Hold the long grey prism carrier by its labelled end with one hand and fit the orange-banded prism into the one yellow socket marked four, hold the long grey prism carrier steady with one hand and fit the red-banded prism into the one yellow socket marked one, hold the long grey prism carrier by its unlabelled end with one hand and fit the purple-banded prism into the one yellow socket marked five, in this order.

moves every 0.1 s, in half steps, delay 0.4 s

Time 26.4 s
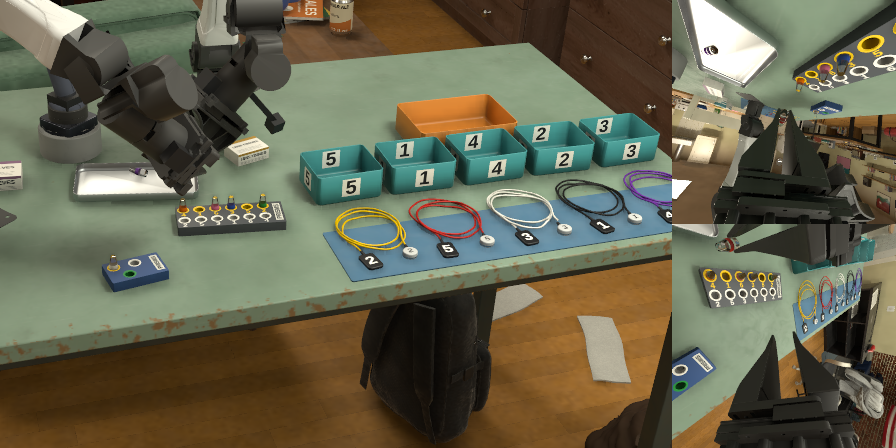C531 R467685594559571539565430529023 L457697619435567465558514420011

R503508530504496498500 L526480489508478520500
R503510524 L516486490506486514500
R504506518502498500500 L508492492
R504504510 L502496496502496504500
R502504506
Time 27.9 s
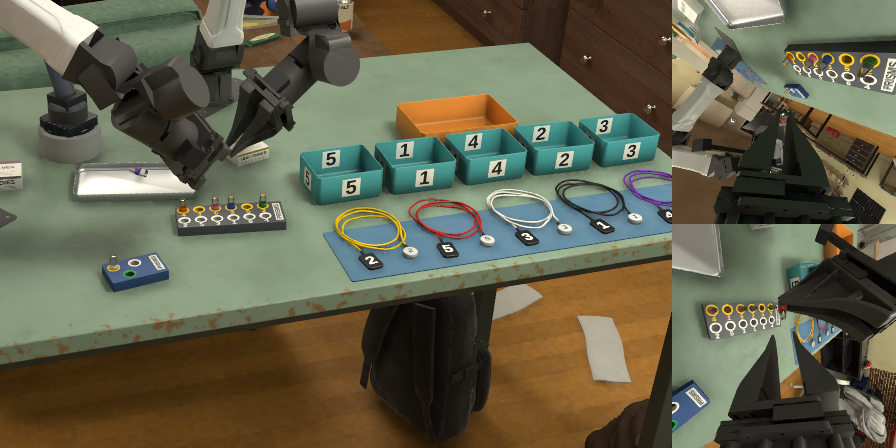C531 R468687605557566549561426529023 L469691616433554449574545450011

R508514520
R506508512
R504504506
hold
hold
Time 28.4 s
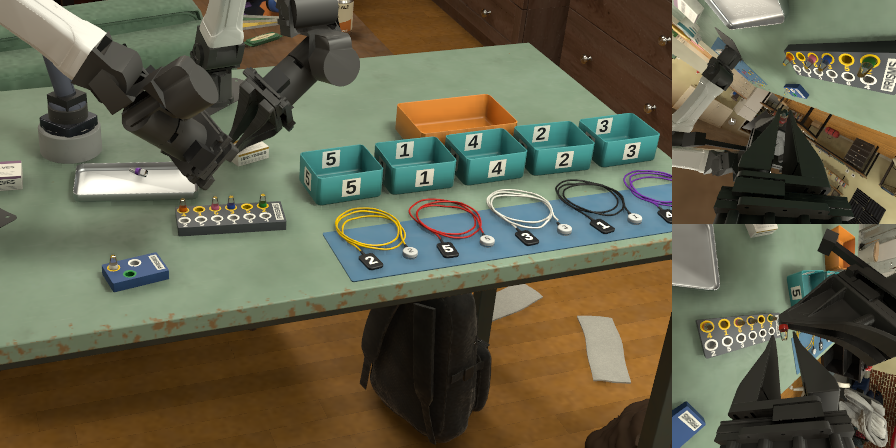C531 R470691611557566549561426529023 L469691616433554449574545450011

R502502500500500500494
R502504500
hold
R502502500
R502502500500500500489
hold
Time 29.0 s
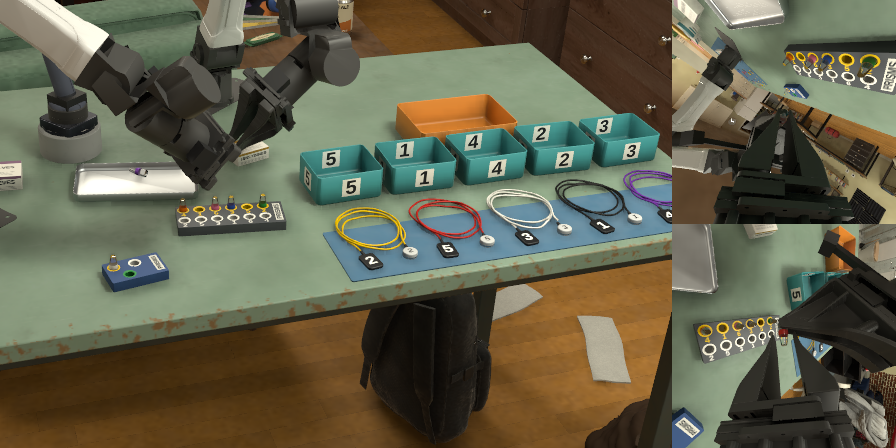C531 R471691612557566549561426529019 L469691616433554449574545450011

hold
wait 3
L500498500500500500513
hold
L500500500
hold
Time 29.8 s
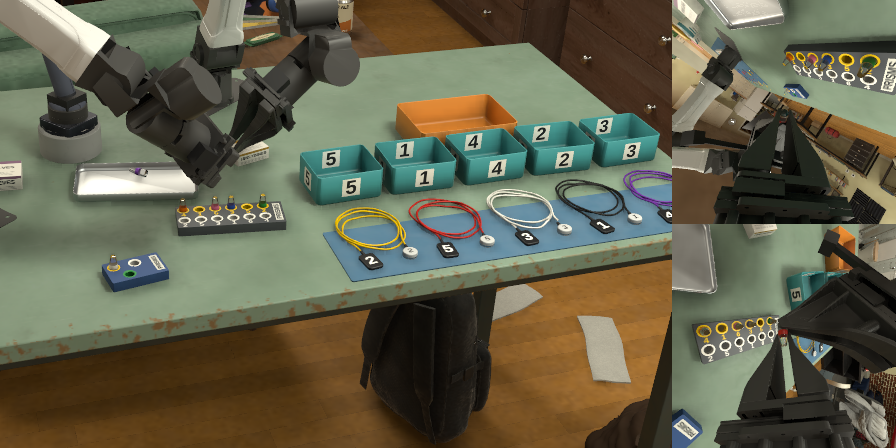C531 R471692612557566549561426529011 L469691616433554449574545450011

R498498494 L502502504
R494492484498500500500 L504508514
R488490480492494498500 L508514518498504496500
R486496484482486492500 L518520518496510490500
R482508494468476487500 L526522509492518480500
R478520502454468479500 L530528503489526472500
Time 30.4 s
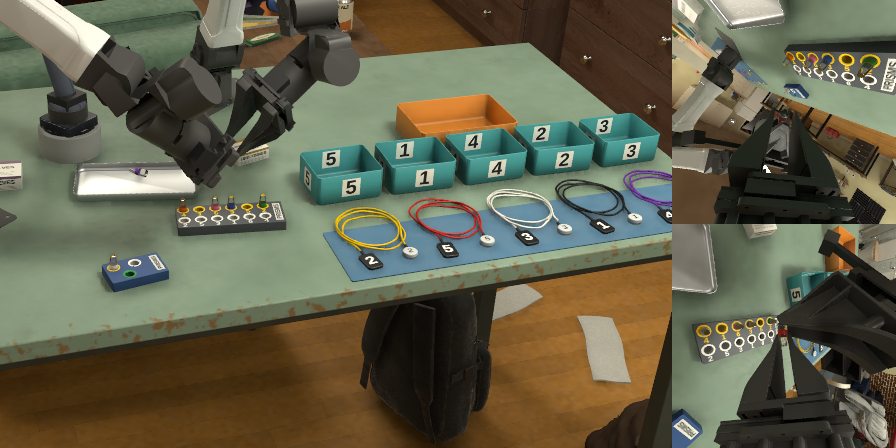C531 R471692612557566549561426529011 L469691616433554449574545450024

R476526509443460475500 L534526495487534466540
R474530513437454473500 L538526487487540462540
R478528512433452473500 L540522485485546462540
R480526510431450471500 L536522485485550462523
R484520506433450473500 L534520487487550466500
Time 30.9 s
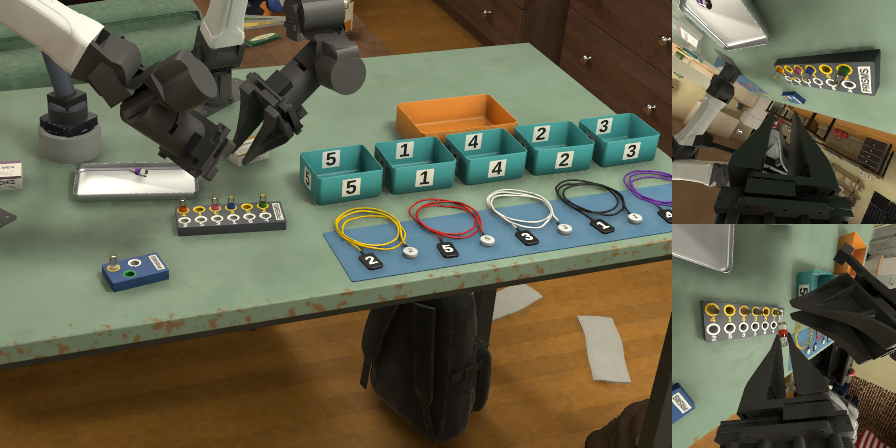C531 R467692610556570543550429550011 L473695619434559453573535441024

R486516502437452475500 L530518489489548468500
R488514500444458479500 L526520491489546474500
R492514498452464483500 L522524494492542478500
R494516496460472487500 L518530496494534484500
R496518496472480489500 L514532498496524488500
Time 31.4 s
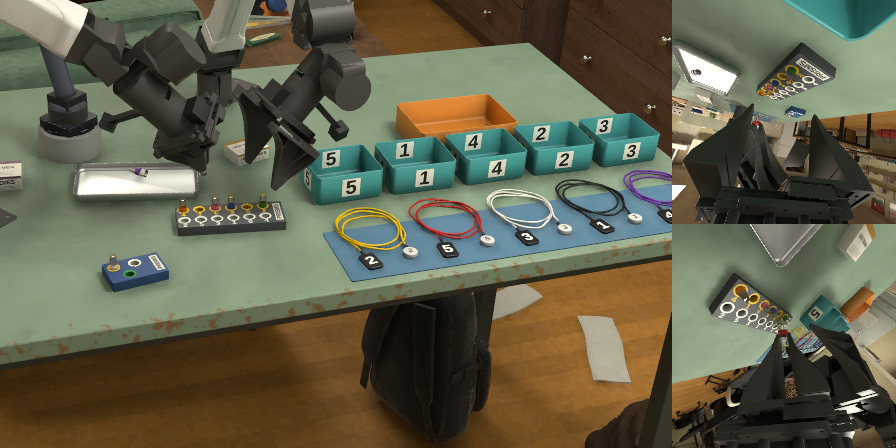C531 R462698612559576527508461592011 L482700616439573469552507415075

R498520498482488492500 L508530498498516492500
R500516498490492496500 L504524500498510496500
R500510498494496498500 L502516500
L500510500
L500506500
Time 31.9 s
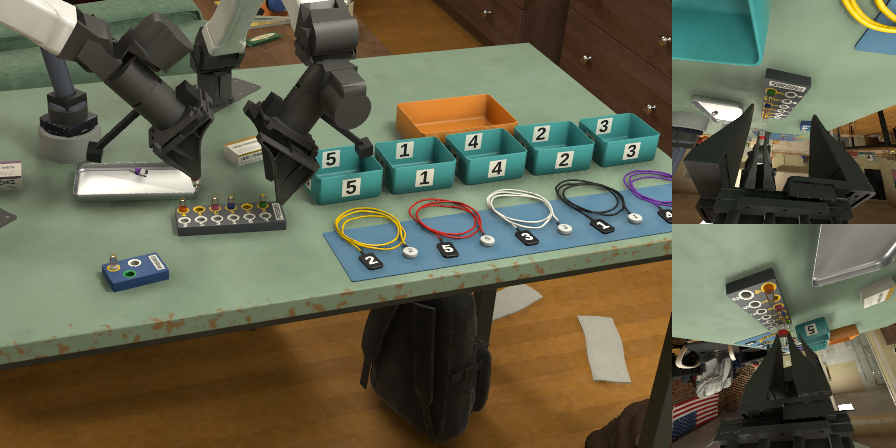C531 R460702612563576516479497598011 L487706614445581482525495403075

hold
hold
hold
R502506500 L500518498502502498500
R504512500498500500500 L502532498
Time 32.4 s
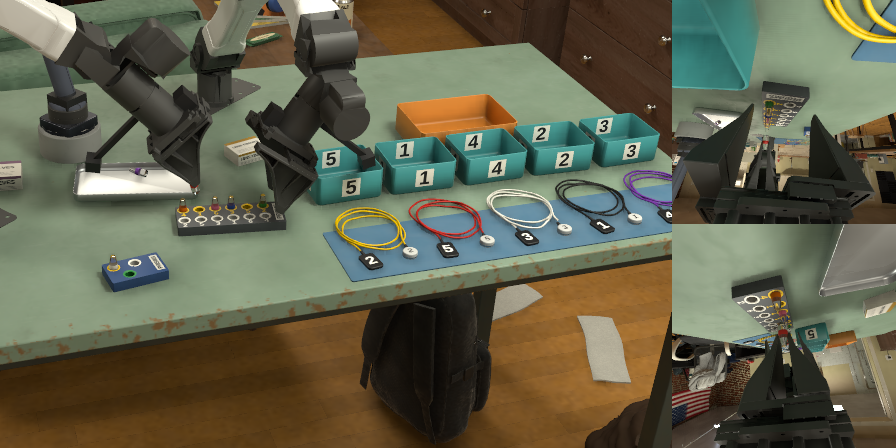C531 R460704612564575514476502597011 L487709614445582483521494402075

R504516500 L502534500
R504516500498500498500 L500530500
R502518502 L502520500
R502518502 L502510500500502500478
R500516502
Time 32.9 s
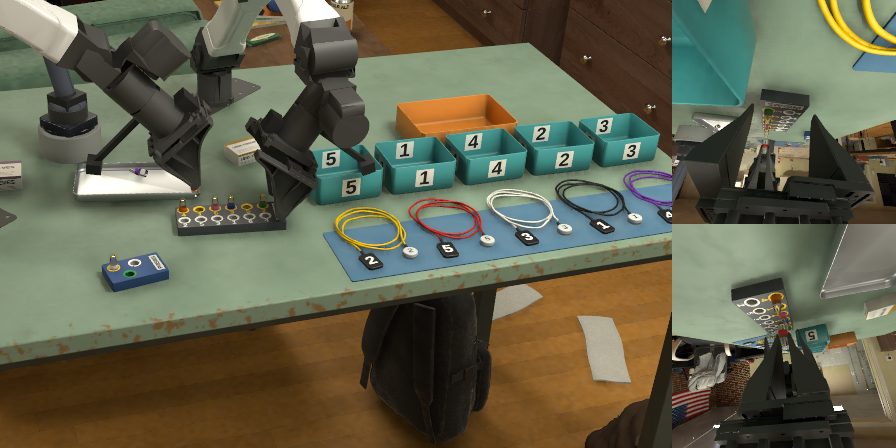C531 R460706612564576514476503597011 L487713614445582485520495402075

R500510500
R500506500
hold
hold
L500502500500500498490
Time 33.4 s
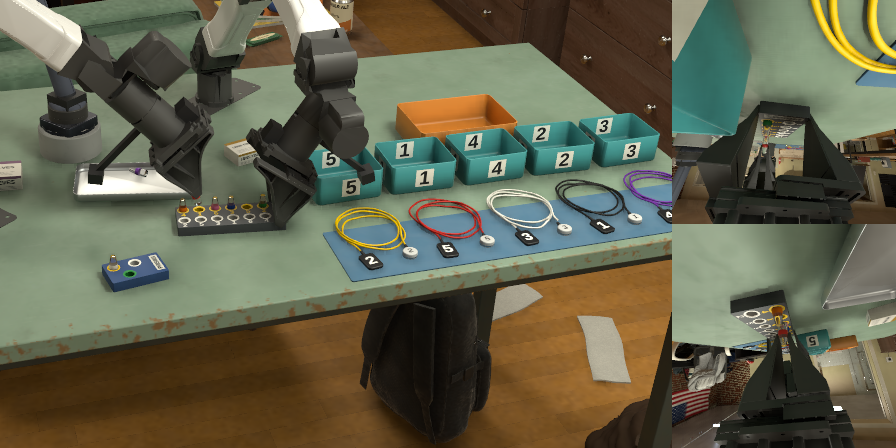C531 R461709612564575514476503597011 L487716614445582485519495402060

hold
L502502500
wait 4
R502504500
R502508500500500502500
R500510500
R500510500
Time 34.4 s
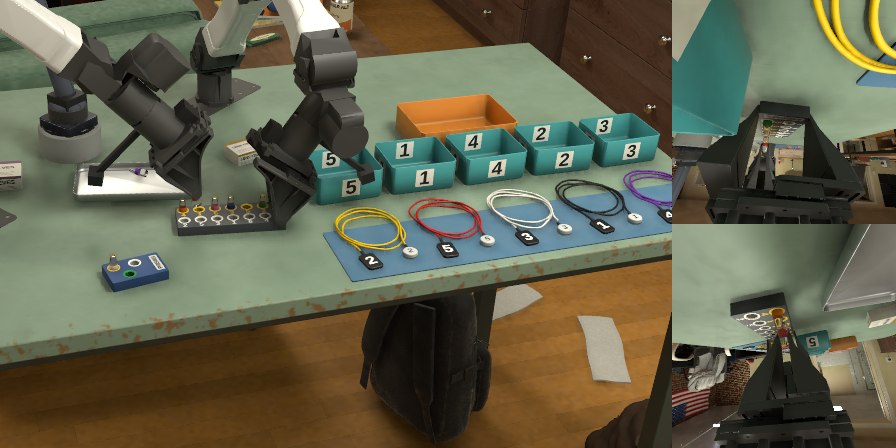C531 R460710612565575514476503597011 L487716614445582485520495402060

R500508498
R498508500
R492510500
R490510498
R486510498
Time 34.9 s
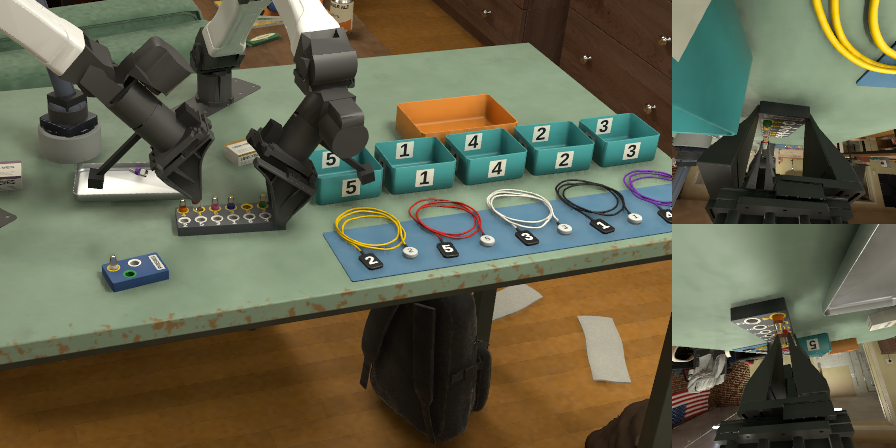C531 R461711612564576514476503597011 L487716614445582485519495402060

R484510498498500506500
R486510496496500516500
R490510496495500528500
R492512498493500534500
R494514498495500536500
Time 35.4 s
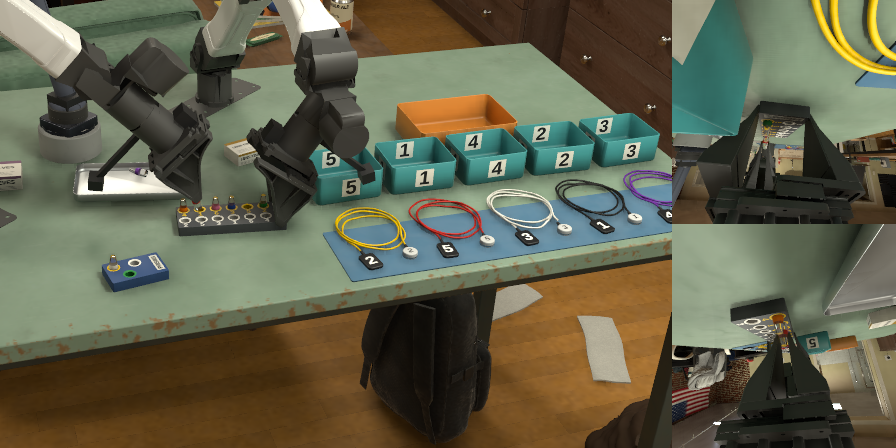C531 R460711612566574514476503597011 L487716614445582485520495402060

R496516500495500532500
R498520500497500526500
R496524500496500518500
R492522500
R492518500
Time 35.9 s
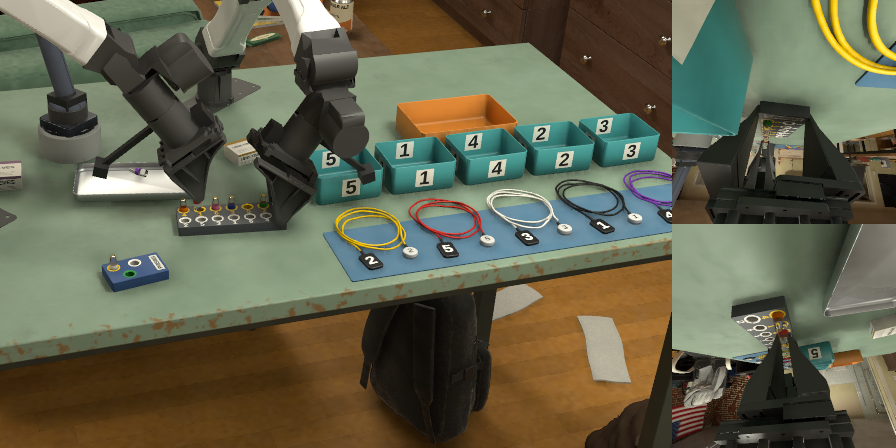C531 R461712612551585511475503597011 L487716614445582485519495402060

R492520500
R492520498
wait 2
R492518500496500504500
R492520500492500502500
R492520500490500502500
hold
R494518498502500506500
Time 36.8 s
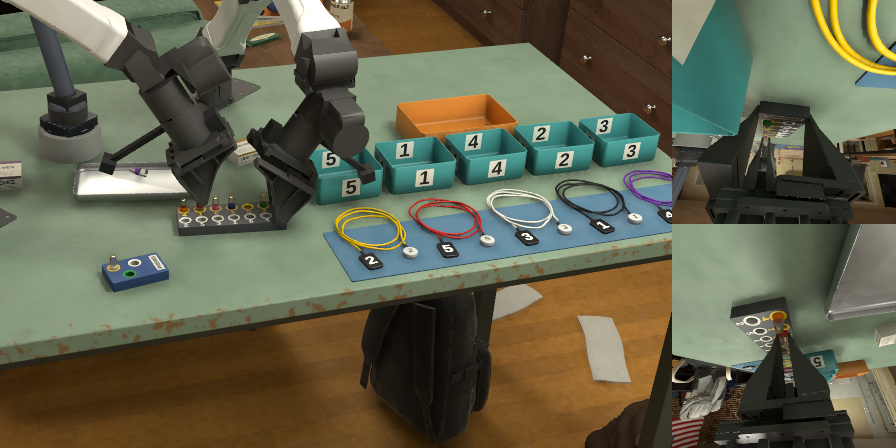C531 R462713612545589509475503597011 L487716614446582485519495402060

R494520498510500508500
R492520500516498510500
R492520500516498510500
hold
R492514500500500504500
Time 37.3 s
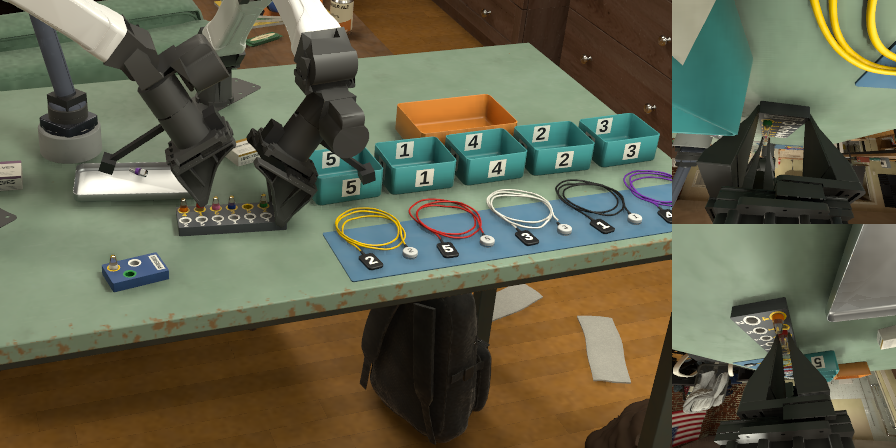C531 R462714612546589506476506597011 L487716614446582485519495402060

R492514500492500502500
R492514498490500502500
hold
R492514498496502504500
hold
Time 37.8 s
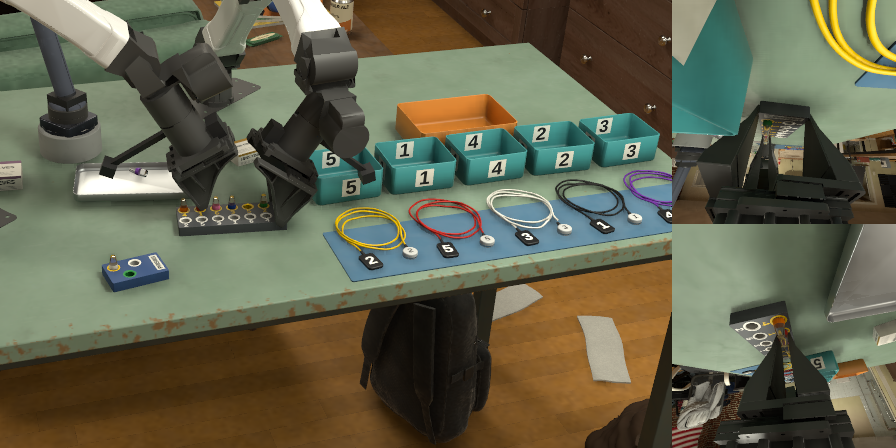C531 R462715612544589513475498597011 L487716614446583485519495402060

hold
R492508498
R492502498
R492500496
hold
R492502498498500504500
hold
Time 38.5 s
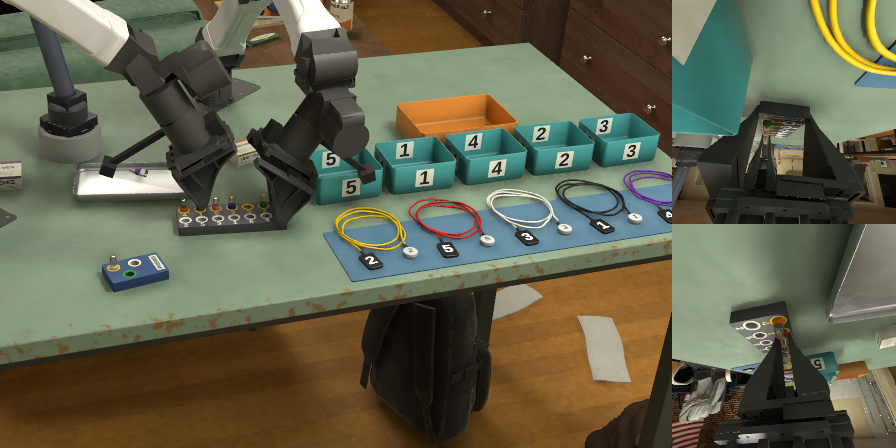C531 R462714612545589510475502597011 L487716614446583485519495402060

hold
R494512498
R494518500
R494518500 L502502500500500500500
R494516500498500504512
R494512498
R492506498 L500500498500500500515
hold
